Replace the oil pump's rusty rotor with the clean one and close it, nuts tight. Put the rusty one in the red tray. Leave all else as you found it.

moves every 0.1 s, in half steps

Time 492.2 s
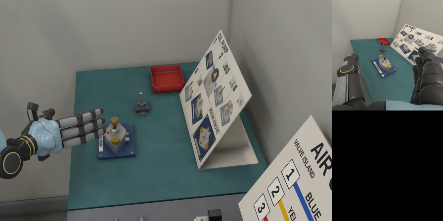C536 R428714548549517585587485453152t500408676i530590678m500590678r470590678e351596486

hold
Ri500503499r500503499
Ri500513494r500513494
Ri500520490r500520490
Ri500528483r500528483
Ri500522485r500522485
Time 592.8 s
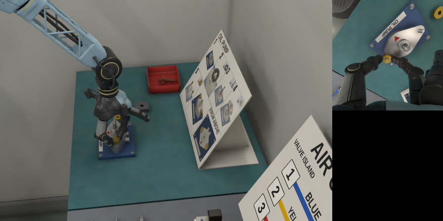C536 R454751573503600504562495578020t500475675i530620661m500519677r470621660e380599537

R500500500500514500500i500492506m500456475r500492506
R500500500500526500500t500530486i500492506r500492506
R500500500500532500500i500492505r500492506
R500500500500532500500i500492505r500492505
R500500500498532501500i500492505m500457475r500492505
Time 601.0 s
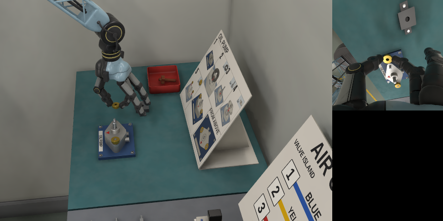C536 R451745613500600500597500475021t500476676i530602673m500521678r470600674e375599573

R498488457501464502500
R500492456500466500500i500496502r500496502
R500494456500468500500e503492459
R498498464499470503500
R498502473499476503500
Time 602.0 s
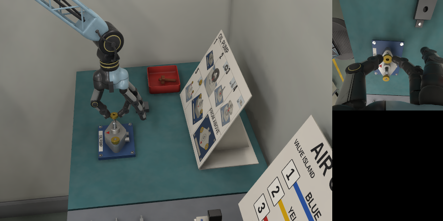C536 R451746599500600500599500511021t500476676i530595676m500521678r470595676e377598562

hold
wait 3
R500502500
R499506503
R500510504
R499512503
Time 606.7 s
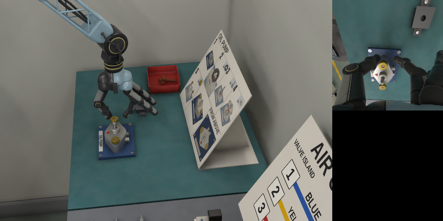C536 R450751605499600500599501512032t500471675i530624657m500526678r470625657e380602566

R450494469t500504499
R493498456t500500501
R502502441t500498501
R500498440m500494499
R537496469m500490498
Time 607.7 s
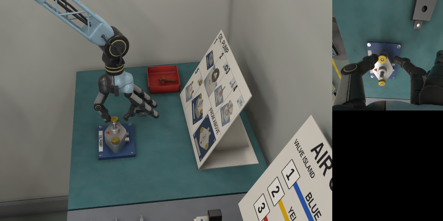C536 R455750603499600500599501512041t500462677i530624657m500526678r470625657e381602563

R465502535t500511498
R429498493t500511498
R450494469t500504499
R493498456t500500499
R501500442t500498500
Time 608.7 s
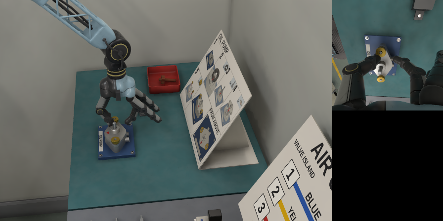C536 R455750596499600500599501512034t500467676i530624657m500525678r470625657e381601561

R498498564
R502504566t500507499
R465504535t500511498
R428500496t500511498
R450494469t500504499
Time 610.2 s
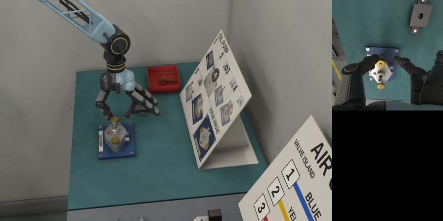C536 R455751606499600500599501512036t500467676i530624657m500526678r470625657e381603565

R429498493t500511498
R450494469t500503499
R493498456t500499500
R502502441
R499498438m500494499
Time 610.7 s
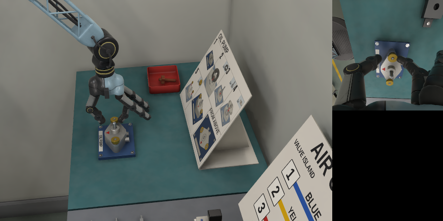C536 R447750596501600500599499512040t500472675i530624657m500536680r470625657e376598562

R539496468m500489498
R574502503m500490498
R552506530m500497499
R505502544m500501500
R498498564t500503500
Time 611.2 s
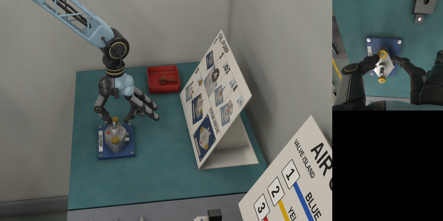C536 R454750599499600500599501512037t500465677i530624657m500525678r470625657e381602562

R502504566t500507499
R466504536t500511498
R430500495t500511498
R450494469t500504499
R493496456t500499500
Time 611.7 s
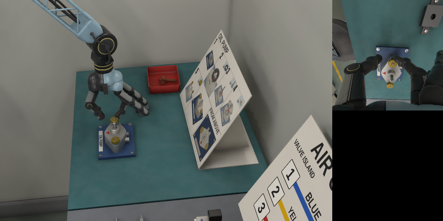C536 R446750603501600500599499512033t500473675i530624657m500529679r470625657e376598565

R501502442
R499498438
R539498468m500490498e524514477
R572502504m500490498
R550506531m500497499
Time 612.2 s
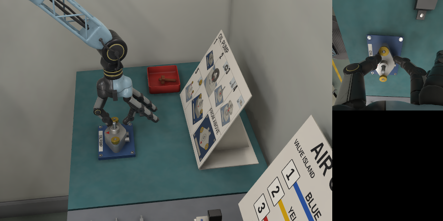C536 R455751595499600500599501511031t500471676i530624657m500525678r470625657e380600560

R506502545m500501500
R500498563
R518504566t500507499
R522506541t500510498
R511502510t500511498
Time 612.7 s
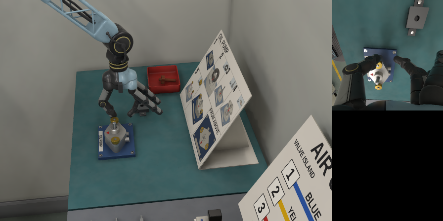C536 R457751606499600500599501511033t500470676i530624657m500526678r470625657e382604566

Rt500508498
hold
R486500496t500504499
R444500491t500502500
R418498483t500499501
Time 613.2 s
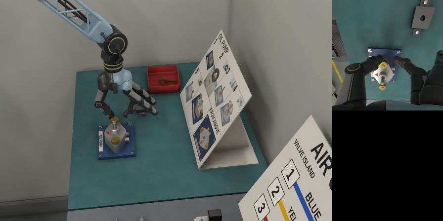C536 R450751605500600500599500511027t500476675i530624657m500527678r470625657e380602566

R450496469t500497501
R494496455t500496501
R502500441t500496501m500499500
R490500436
R501498462m500489498
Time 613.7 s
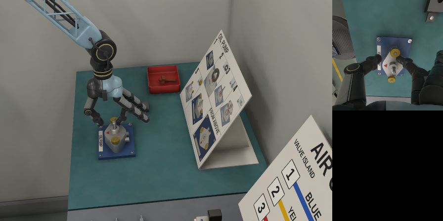C536 R446750594500600501599500511036t500472676i530624657m500531679r470625657e376597561

R523500496499498503500t500499500m500489498
R533502513499490503500m500496499
R524502514499480503500m500500501
R513500514499470503500m500502501
R505500516499464503500
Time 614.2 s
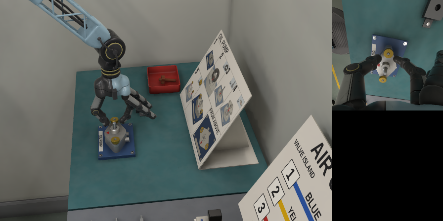C536 R451750596498600500596502527031t500471676i530624657m500526678r470625657e380600560

R499502519499460503500m500501500
R498500517499460503500
R499500514499460503500
R500500507499460503500
R498500504499460503500
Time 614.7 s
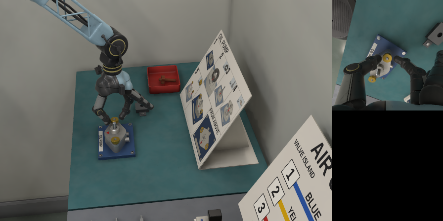C536 R451750600496600498580504559032t500471676i530624657m500527678r470625657e382602558

R499500503500462500500
R499500503500466500500
R500502500500472500500e506504483
R500504500500480500500
R501506497500488500500
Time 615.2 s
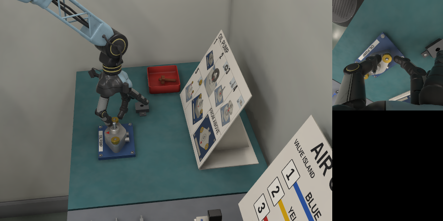C536 R451751600497600496563505578032t500471676i530624657m500527678r470625657e384603555

R500502500
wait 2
Rt500501500m500498500
Rt500504500m500495500
Rt500505500m500494500
Rt500505500m500494500
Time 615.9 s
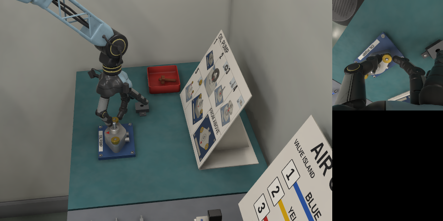C536 R451751600497600496562505578026t500473676i530624657m500523678r470625657e384603555

Rt500499500m500494500
Rt500502499m500497499
Rt500515495i500496503m500479491r500498502
Rt500527489i500493506m500464481r500494505
Rt500533484i500492506m500455473r500491508
R500500500500510500500t500532485i500492506m500456474r500492507
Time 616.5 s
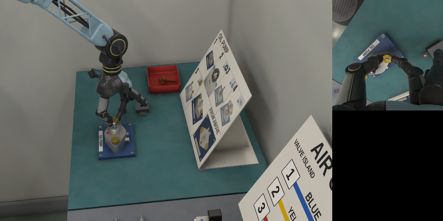C536 R451751600497600496562505578019t500476675i530618662m500519678r470619662e384604555

R500500500500522500500i500492506r500492506
R500500500500530500500i500492505r500492506
R500500500500534500500i500492505
R500500500500534500500i500492505r500498501
R500500500500534500500i500492505
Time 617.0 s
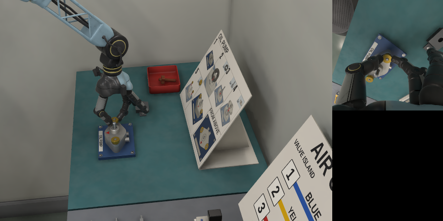C536 R451751600496600497579505561019t500476675i530607670m500519678r470608670e383603557

R500500500500524500500i500492505
R501500502500514500500i500491504r500497502
Ri500493503r500495503
hold
Rt500528487m500459477r500498501
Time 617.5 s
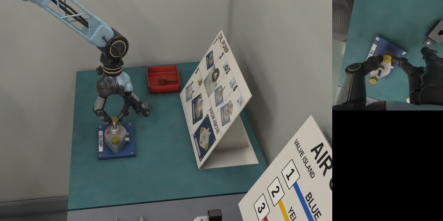C536 R451751600496600498585504553020t500476675i530595676m500519678r470603673e383603558

Rt500513495i500501500m500480492r500501499
Rt500499500m500499500r500503499
Rm500501500
R498500501
Rt500500499
Rt500499500m500501500
Rt500495500i500505497m500506500r500503498
Rt500490500i500516491m500512500r500508494
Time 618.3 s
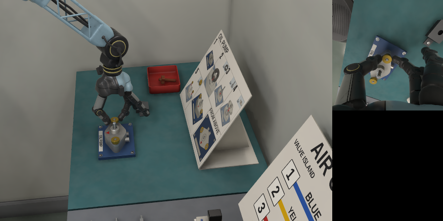C536 R451751600496600498585504552027t500472676i530597675m500523678r470606671e383603558

Rt500487500i500517490m500514500r500513491
Rt500488500i500516490m500513500r500513490
Rt500493500i500514490m500507500r500511491
Rt500498500i500510492r500507494
Ri500507494m500501500
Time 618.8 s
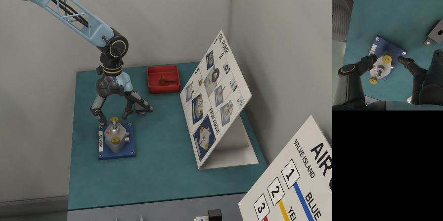C536 R451751600496600498585505552055t500459676i530621660m500538678r470622659e383603558

Rr500502498
R500490500
R500474500
R500452500
R499434498
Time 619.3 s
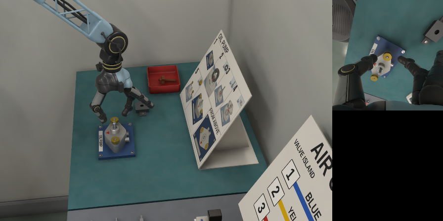C536 R451747600496600498585504552055t500460676i530624657m500538678r470624657e380600557

R491424496501502497500
R479422492503506494500
R460428484508512486500e421438465
R446436479512516481500e402430460
R435444473515520478500e388430468
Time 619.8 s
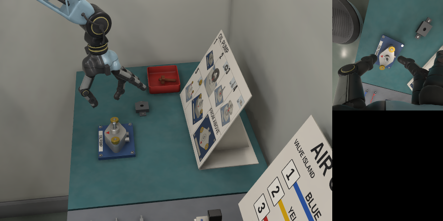C536 R444728597505600503589494546055t500460676i530624657m500538678r470624657e363586551

R434446474514520476500e380436478
R434448474514520476500
R435448476513520479500
R436452477513520479500
R441456479512518481500
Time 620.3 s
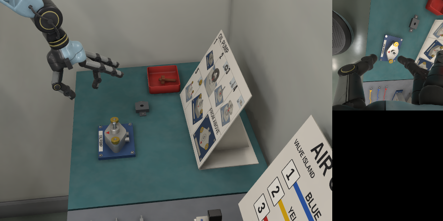C536 R427715591528595512591470527055t500460676i530624657m500538678r470624657e331572548

R449462481511516484500
R466472485507512489500
R479484492503506494500
R491494496501502497500
hold
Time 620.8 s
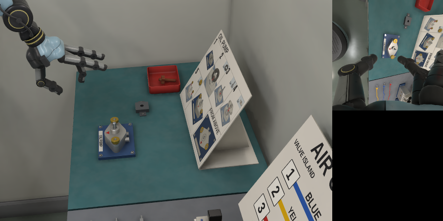C536 R419709588539591514590459517055t500460676i530624657m500538678r470624657e313569547

hold
hold
hold
hold
hold
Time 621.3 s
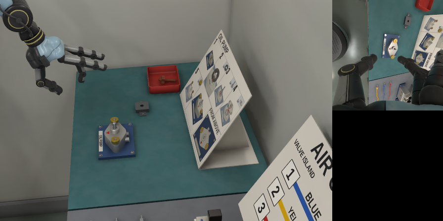C536 R419709588538591514590460517055t500460676i530624657m500538678r470624657e313569547

hold
hold
hold
hold
hold
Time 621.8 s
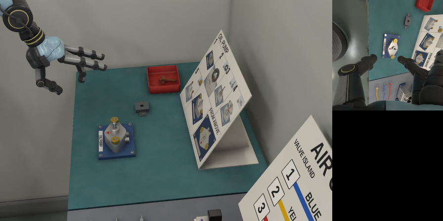C536 R419709588538591514590460517055t500460676i530624657m500538678r470624657e313569547

done
